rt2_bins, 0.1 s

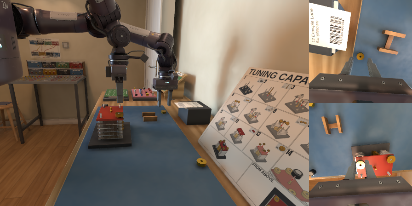R 437 39 984, 1 0 -100, -12 -99 0, 24. L 660 176 912, 0 -1 -100, -100 0 0, 40. Base. Camera 380 -562 1148, 29 91 -29, 96 -29 4

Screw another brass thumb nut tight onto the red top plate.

0 128 128 128 128 128 129 255 128 128 128 128 128 128 163 128 128 128
